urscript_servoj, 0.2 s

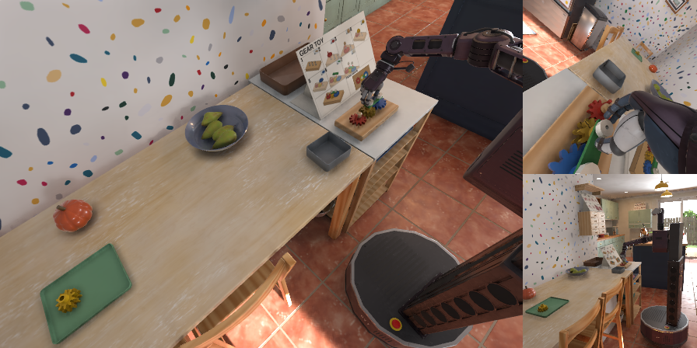R joints 77 36 -92 56 125 -68 -84, 560 -160 99, 0 1 -100, -5 100 1, 32, tips 13 17 105, 20 62 105, 6 61 105, -8 34 55, -18 33 49. Torso joints 634. Base. Camera 54 605 809, 54 -25 -81, -55 -83 -11
servoj([1.3392, 0.6249, -1.6056, 0.9772, 2.1792, -1.1843, -1.4721])
rq_move(155)
set_thumb([0.013, 0.017, 0.105])
set_index([0.020, 0.062, 0.105])
set_middle([0.006, 0.061, 0.105])
set_ring([-0.008, 0.034, 0.055])
set_little([-0.018, 0.033, 0.049])
set_torso([0.634])
set_base([0.000, 0.000, 0.0000])

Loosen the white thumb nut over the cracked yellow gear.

servoj([1.3887, 0.7627, -1.7165, 1.2729, 2.0655, -0.8302, -0.9817])
rq_move(154)
set_thumb([0.012, 0.017, 0.105])
set_middle([0.005, 0.061, 0.105])
set_ring([-0.008, 0.033, 0.055])
set_little([-0.017, 0.033, 0.050])
set_base([0.000, 0.000, -0.0002])
